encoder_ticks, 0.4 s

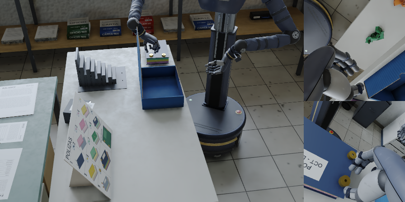R joints -5 64 -15 103 96 -84 -101, 313 -351 894, 0 0 -100, -40 92 0, 33, tips 15 22 124, 24 70 125, 6 71 125, -10 40 66, -22 39 59. L joints 8 42 -47 118 48 -52 157, 389 41 906, 33 -92 -21, 7 -20 98, 24, tips 15 -28 124, 21 -66 125, 4 -66 125, -12 -67 122, -28 -69 109. Torso joints 814. Base. Camera 2096 474 2046, -71 -33 -62, -41 91 -2
1994,2771,1880,3216,3142,1094,897,33,15,22,124,24,70,125,6,71,125,-10,40,66,-22,39,59,2142,2524,1514,3390,2599,1459,3834,24,15,-28,124,21,-66,125,4,-66,125,-12,-67,122,-28,-69,109,814,0,0,2048

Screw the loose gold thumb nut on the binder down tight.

1991,2763,1874,3202,3134,1099,884,33,15,23,124,24,70,125,6,71,125,-10,40,66,-21,39,59,2142,2524,1514,3390,2599,1459,3834,24,15,-27,124,21,-66,125,4,-66,125,-12,-67,122,-28,-69,109,814,0,0,2048
